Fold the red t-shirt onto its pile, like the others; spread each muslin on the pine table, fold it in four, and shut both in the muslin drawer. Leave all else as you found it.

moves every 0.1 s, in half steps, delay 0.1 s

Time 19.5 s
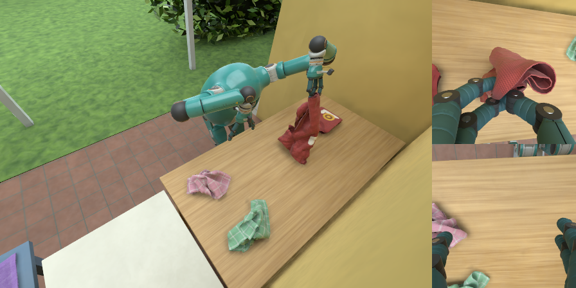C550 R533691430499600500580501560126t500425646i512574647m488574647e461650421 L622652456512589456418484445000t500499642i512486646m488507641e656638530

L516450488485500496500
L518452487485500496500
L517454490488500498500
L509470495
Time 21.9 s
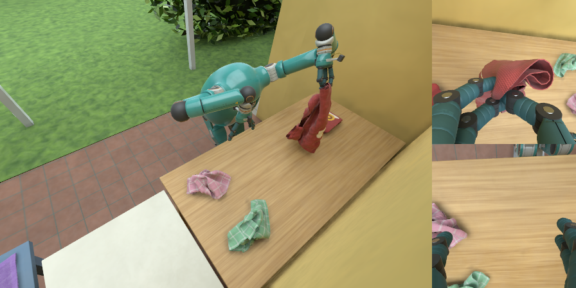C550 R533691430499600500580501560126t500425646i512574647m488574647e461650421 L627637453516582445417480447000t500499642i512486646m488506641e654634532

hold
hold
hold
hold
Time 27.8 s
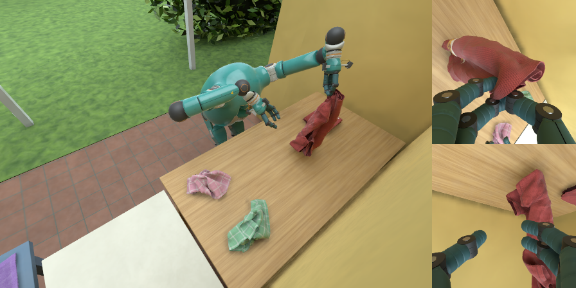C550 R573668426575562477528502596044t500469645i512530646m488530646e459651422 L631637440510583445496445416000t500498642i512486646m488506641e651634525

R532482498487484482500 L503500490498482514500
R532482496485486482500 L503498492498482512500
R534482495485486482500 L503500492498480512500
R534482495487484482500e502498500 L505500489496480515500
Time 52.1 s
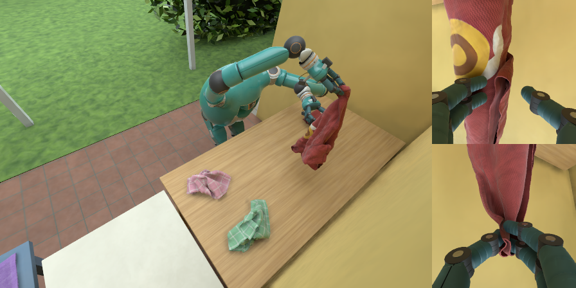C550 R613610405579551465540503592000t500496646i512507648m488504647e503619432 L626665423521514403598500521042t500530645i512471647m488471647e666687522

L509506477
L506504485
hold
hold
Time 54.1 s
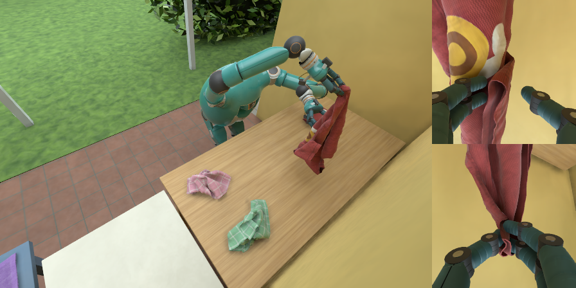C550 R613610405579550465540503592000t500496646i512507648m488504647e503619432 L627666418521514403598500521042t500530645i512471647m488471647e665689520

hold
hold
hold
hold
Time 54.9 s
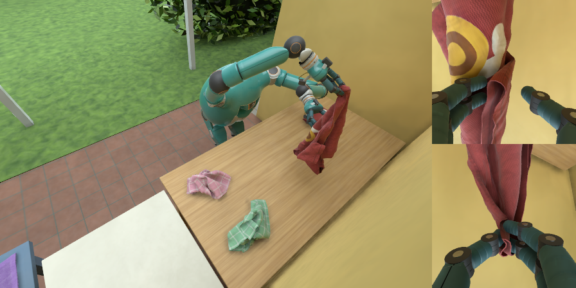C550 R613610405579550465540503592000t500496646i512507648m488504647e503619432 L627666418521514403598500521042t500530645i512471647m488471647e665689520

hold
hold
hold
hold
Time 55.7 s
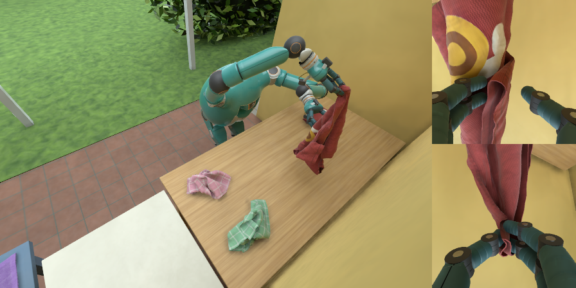C550 R613610405579550465540503592000t500496646i512507648m488504647e503619432 L627666418521514403598500521042t500530645i512471647m488471647e665689520

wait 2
L500500498t500496500i500504500m500505500e500494500
Lt500495500i500505500e500494500
L502500498t500495500i500505500m500506500
L502500498t500495500i500505500m500506500
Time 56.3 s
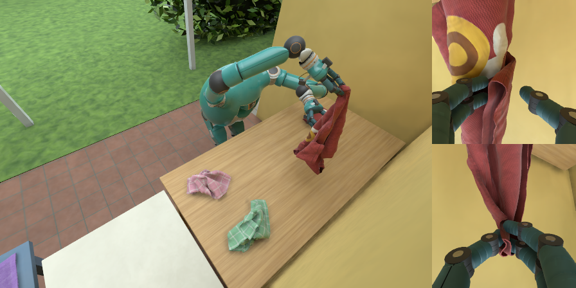C550 R613610405579550465540503592000t500496646i512507648m488504647e503619432 L627666418521514403598500521037t500527645i512474647m488474647e665688520

L502500498t500495500i500505500m500506500
Lt500495500i500505500m500506500
Lt500495500i500505500m500506500
Lt500495500i500505500m500506500
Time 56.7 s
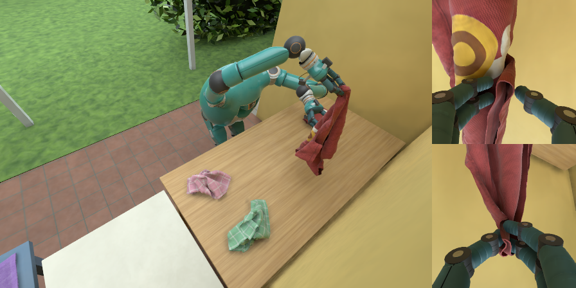C550 R613610405579550465540503592000t500496646i512507648m488504647e503619432 L628666417521514403598500521024t500521645i512479647m488481647e665688520

Lt500495500i500505500m500506500
Lt500495500i500505500m500506500
Lt500495500i500505500m500506500
Lt500495500i500505500m500506500
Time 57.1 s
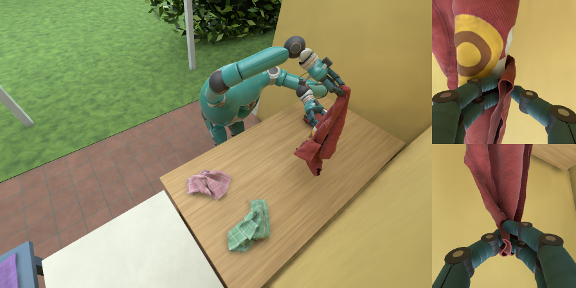C550 R613610405579551465540503592000t500496646i512507648m488504647e503619432 L628666417521514403598500521013t500516645i512484647m488487647e665688520

Lt500495500i500505500m500506500
Lt500495500i500505500m500506500
Lt500495500i500506500m500506500
Lt500495500i500506500m500506499
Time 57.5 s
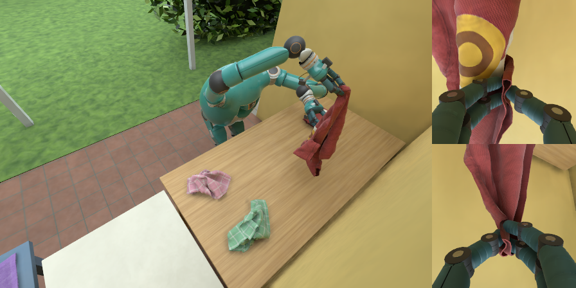C550 R613610405579550465540503592000t500496646i512507648m488504647e503619432 L628666417521514403598500521000t500510646i512491647m488494647e665688520

Lt500494500i500506500
Lt500498499i500507499
Lt500485493i500511495m500514494
Lt500474485i500520489m500523488
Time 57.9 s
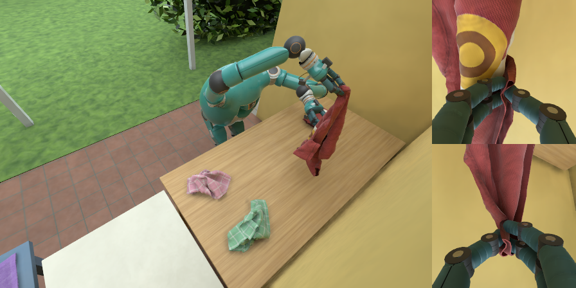C550 R613610405579550465540503592000t500496646i512507648m488504647e503619432 L628666417521514403598500521000t500509647i512495648m488495648e665688520

Lt500466477i500526484m500529483
Lm500528483
hold
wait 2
R501504490492496503500e508512487 L515488504505502493500
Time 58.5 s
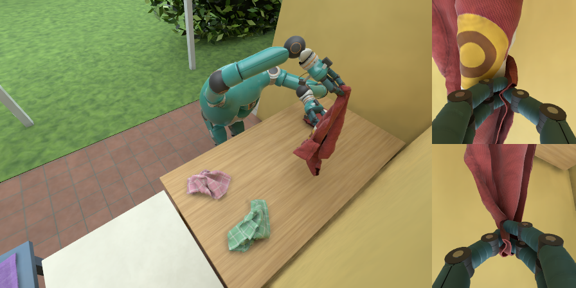C550 R613610405579551465540503592000t500496646i512507648m488504647e503619432 L628666417521514403598500521000t500506646i512497647m488497648e665688520

R503506477487494506500e513520480 L529476506508504487500
R504508471485492508500e515522480 L535470507510504484500
R505508475483492508500e516520484 L535470507512504482500
R505510475483492508500e514520484 L535470505512504482500i500524485
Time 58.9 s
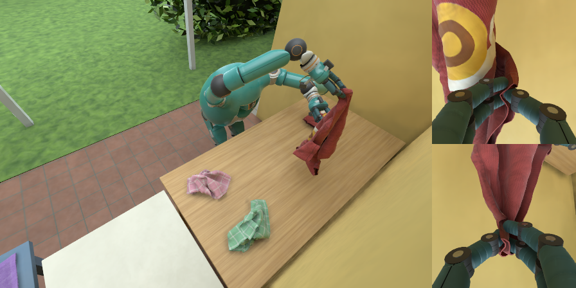C550 R614611402578550464536509593000t500496646i512507648m488504647e506623429 L632663418520516403598493519000t500506646i512497647m488497648e667683524

R505510475483494506500e514520484 L533472502512504482500
R505508475483494506500e514520484 L530472500512504482500
R505510475483492508500e512520486 L530474500512504482500
R505510475483492508500e511514488 L530472500510504482500
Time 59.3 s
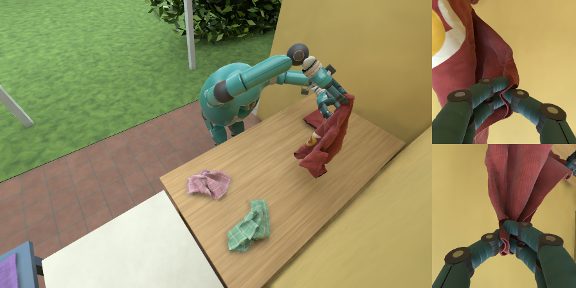C550 R615613396578550462529525592000t500496646i512507648m488504647e509627425 L640656419520523405596477514000t500506646i512497646m488497648e669675528

R505512475483492508500 L530474498510504482500
R505510475483492508500 L527474494512504482500
R505512475483494508500 L523476493512504482500
R503512475485494506500 L523474491510504482500
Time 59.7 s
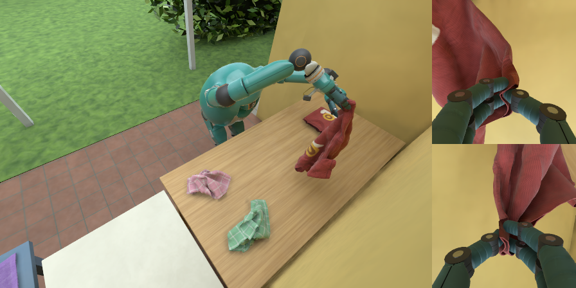C550 R616615391577550460521538590000t500496646i512507648m488504647e511630423 L646650419520529406593464509000t500506645i512498646m488497648e668669530

R503512475485492508500 L523476491510506482500
R504512473485492508500 L523478489511508480500
R507512475483492508500 L523476489511508480500
R505512475483494508500 L524476487509506481500
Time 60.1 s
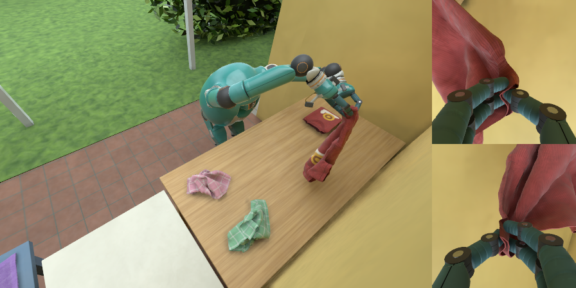C550 R617618385576550459514549586000t500496646i512507648m488504647e512631422 L651645417520533408587451501000t500506645i512498646m488497648e667664528

R503514477485494508500 L524476487509506481500
R505516475485494508500 L524476485509508481500t500469479
R505516475483492508500 L524478483509508481500
R505516475483492508500 L524478481511508480500
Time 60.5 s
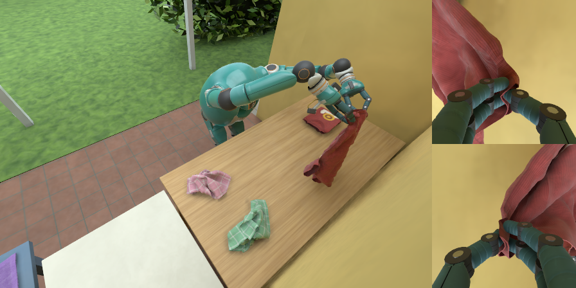C550 R618621380575549457506560580000t500496646i512507648m488504647e513633421 L657640414520538410579439492000t500506645i512498646m488497648e664660525

R505516475485494508500 L524478481511508480500
R505516475485494508500 L521478479509506481500
R505516477483492508500 L523478477509506481500
R505516477483492508500 L521478475509508481500
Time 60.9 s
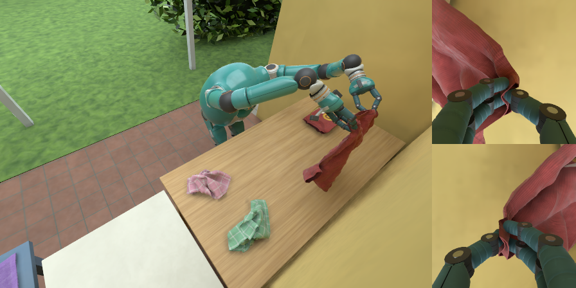C550 R619625374575549455498569572000t500496646i512507648m488504647e515635420 L662636410521542412569430482000t500505645i512498646m488497648e661655520

R505518475485492508500 L519480475511508480500
R505520475485494508500 L518482473511506480500
R505516477485494508500 L516482473509506481500
R502510486491496505500 L512488482
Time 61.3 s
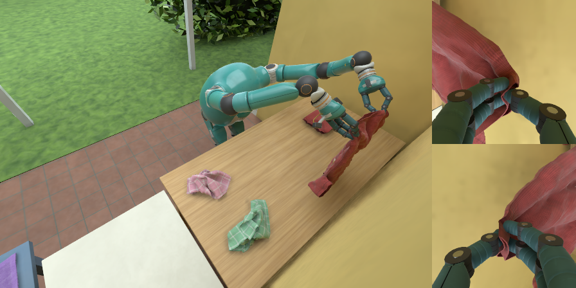C550 R620628369575548454490577563000t500496646i512507648m488504647e516638419 L667631404522547414558423472000t500505645i512498646m488497648e654650513

L505494495501502496500
hold
hold
R500500500
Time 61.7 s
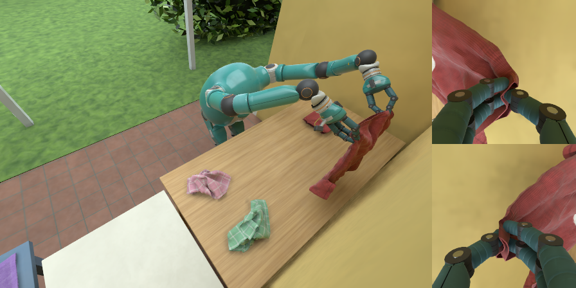C550 R621630367574548453487579560000t500496646i512507648m488504647e516639418 L668630402522548415553421469000t500505645i512498646m488497648e651647510

hold
hold
L500500500
hold
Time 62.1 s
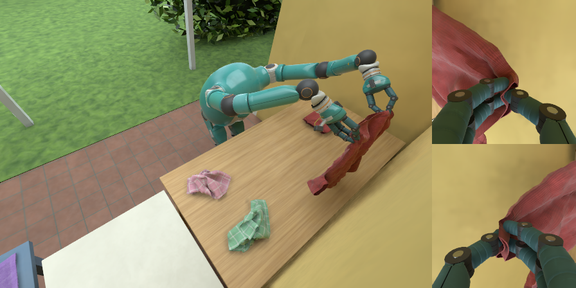C550 R621630367574548453487579560000t500496646i512507648m488504647e516639418 L668630402522548415553421469000t500505645i512498646m488497648e651648510

hold
hold
hold
hold
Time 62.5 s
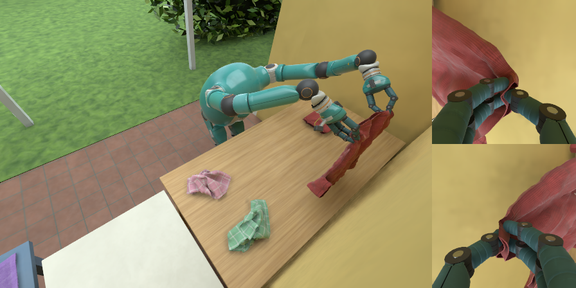C550 R621630367574548453487579560000t500496646i512507648m488504647e516639418 L668630402522548415553421469000t500505645i512498646m488497648e651648510

hold
hold
hold
hold
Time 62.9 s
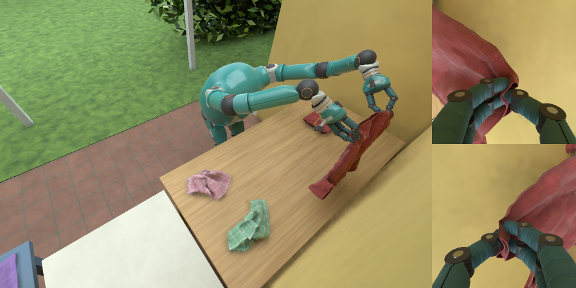C550 R621630367574548453487579560000t500496646i512507648m488504647e516639418 L668630402522548415553421469000t500505645i512498646m488497648e651648510

hold
hold
hold
hold
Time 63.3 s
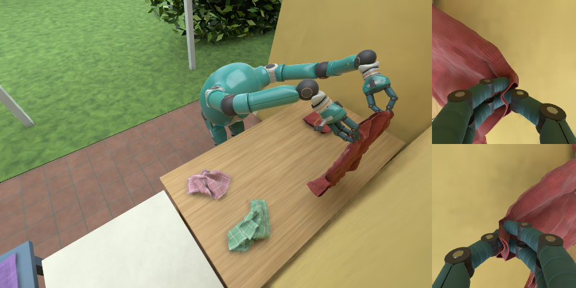C550 R621630367574548453487579560000t500496646i512507648m488504647e516639418 L668630402522548415553421469000t500505645i512498646m488497648e651648510

hold
hold
hold
hold
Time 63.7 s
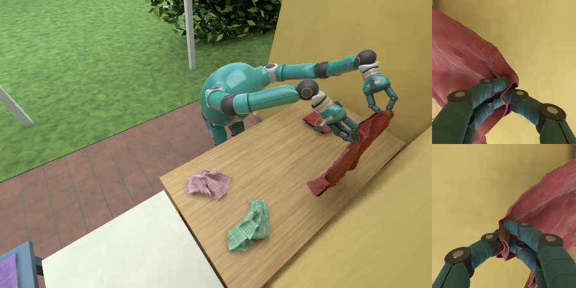C550 R621630367574548453487579560000t500496646i512507648m488504647e516639418 L668630402522548415553421469000t500505645i512498646m488497648e651648510

hold
hold
hold
hold
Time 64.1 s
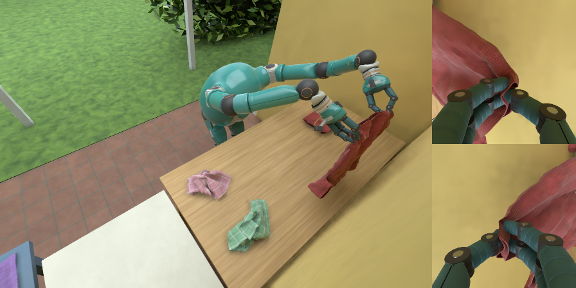C550 R621630367574548453487579560000t500496646i512507648m488504647e516639418 L668630402522548415553421469000t500505645i512498646m488497648e651648510

hold
hold
hold
hold
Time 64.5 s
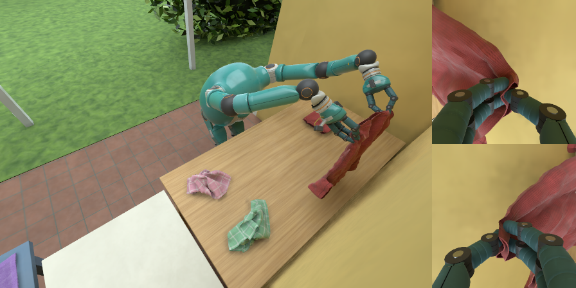C550 R621630367574548453487579560000t500496646i512507648m488504647e516639418 L668630402522548415553421469000t500505645i512498646m488497648e651648510

hold
hold
hold
hold
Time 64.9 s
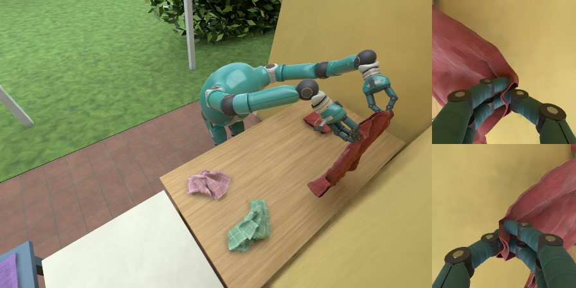C550 R621630367574548453487579560000t500496646i512507648m488504647e516639418 L668630402522548415553421469000t500505645i512498646m488497648e651648510

hold
hold
hold
hold
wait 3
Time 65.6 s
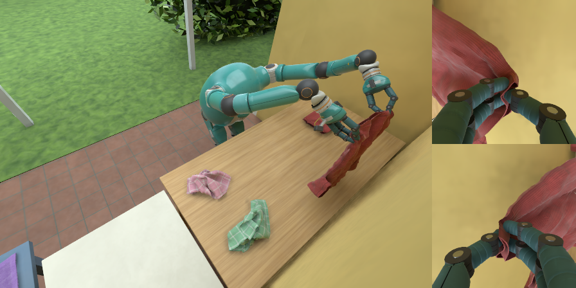C550 R621630367574548453487579560000t500496646i512507648m488504647e516639418 L668630402522548415553421469000t500505645i512498646m488497648e651648510

hold
hold
R498504500 L502504502
R496508499 L502508502
R495510497 L505510503
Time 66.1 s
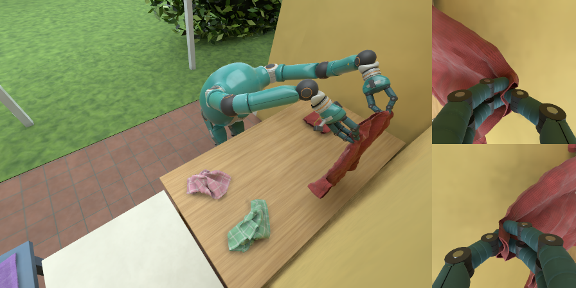C550 R620630367574548453487579560000t500496646i512507648m488504647e516639418 L668630402522548415553421469000t500505645i512498646m488497648e651648510

R495508497 L505510503
R495508497 L505510503
R495510497 L503508504
R495510497 L505508503
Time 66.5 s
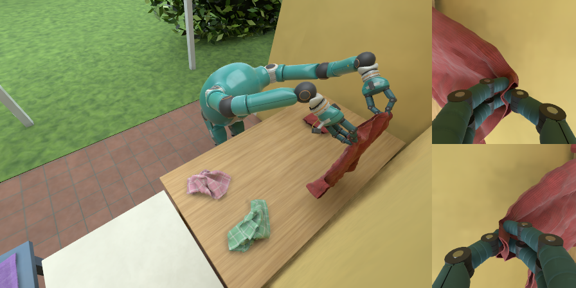C550 R619632367574548453487579560000t500496646i512507648m488504647e514640417 L669633403522548415553421469000t500505645i512498646m488497648e653649512

R495510497 L505510503
R495510497 L505510503
R495510497 L505510503
R495510497 L504510501
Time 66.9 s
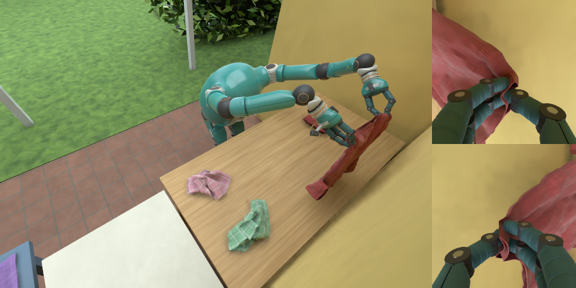C550 R618635366574548453487579560000t500496646i512507648m488504647e512641416 L670635404522548415553421469000t500505645i512498646m488497648e654651513

R496508499 L504508501
R498504498 L502506502
L500502502
R500500500
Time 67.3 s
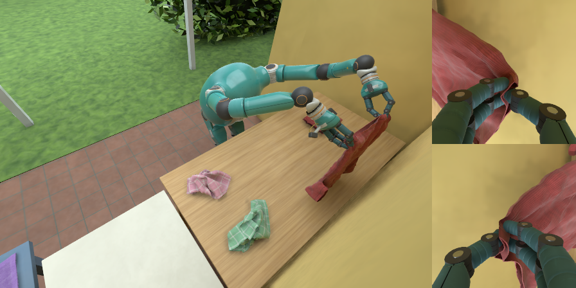C550 R618636365574548453487579560000t500496646i512507648m488504647e511642416 L671636404522548415553421469000t500505645i512498646m488497648e656652514

hold
hold
hold
hold
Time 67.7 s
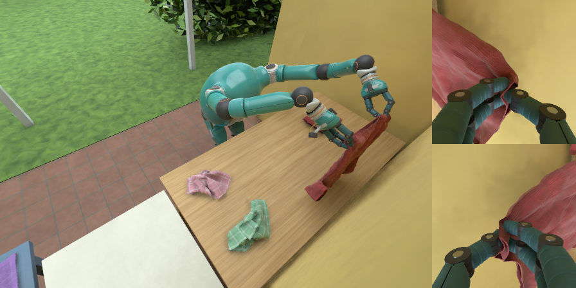C550 R618636365574548453487579560000t500496646i512507648m488504647e511642415 L671636404522548415553421469000t500505645i512498646m488497648e656652514

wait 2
R490514516503498504500 L490512516504502501500
R478528529505496505500 L480526529506504503500
R474532534505496507500 L477532536508504503500
R474532534507496507500 L477532536508504503500
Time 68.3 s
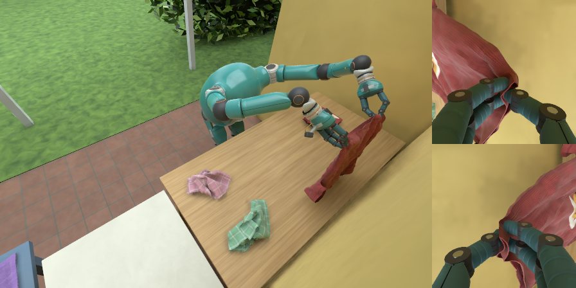C550 R615640369574551455484578561000t500496646i512507648m488504647e508642415 L668640408520551416554423466000t500505645i512498646m488497648e658653516

R476534534507496509500 L476532534511504505500
R476534534507496509500 L476534534511504505500
R478534533509496509500 L476534534513504504500
R476534532509496509500e474498502 L478534533513504506500
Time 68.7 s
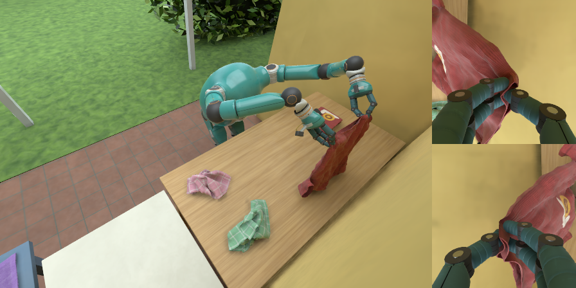C550 R610646376572556459478574564000t500496646i512507648m488504647e501643413 L663646415517556419555426460000t500505645i512498646m488497648e662656522

R476536532510494511500 L478536531513506506500e511504523
R478534531509494509500 L478536531513506504500
R480536529509496509500 L480534531513504504500
R480538529510496511500 L480536529513504506500
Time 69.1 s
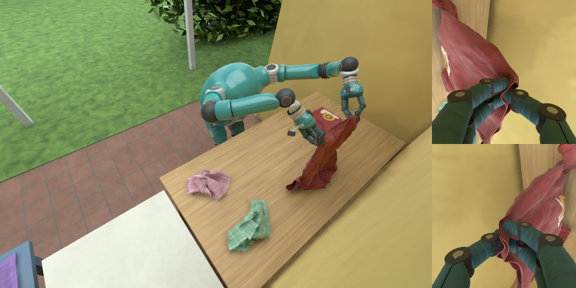C550 R604655383569564466471567568000t500496646i512507648m488504647e495644413 L657655423511565425556433451000t500506645i512498646m488497648e664657527

R478538529510496511500 L480538529513504506500
R478536531509496509500 L478538531511504507500
R478538531510496511500 L478536531511504505500
R478538529510496511500 L480538531513504504500
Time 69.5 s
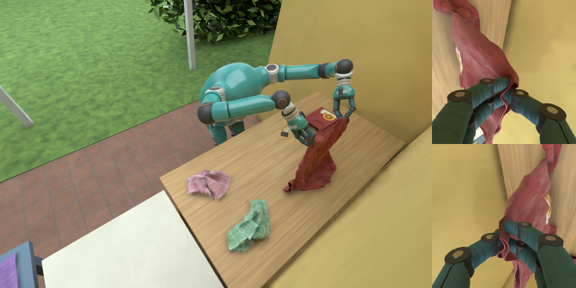C550 R599663390565571473464560572000t500496646i512507648m488504647e491646413 L653663429506571430558440445000t500506645i512498646m488498648e666660530

R480538529509496509500 L480538529513506506500
R480536529509496509500 L480538529513504506500
R480536529510494511500 L478538529513504506500
R480538529510494511500 L478536531513504504500
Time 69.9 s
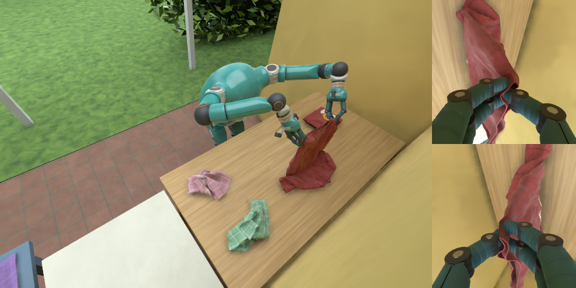C550 R594672397560577479458552574000t500496646i512507648m488504647e488647413 L648672436501577437558448438000t500506645i512498646m488498648e668662534

R478538529509496509500 L480538531513504504500
R478536531509498509500 L480536529511504507500
R478536531509498509500 L478536529511504507500
R478538529509496507500 L478538531511504505500
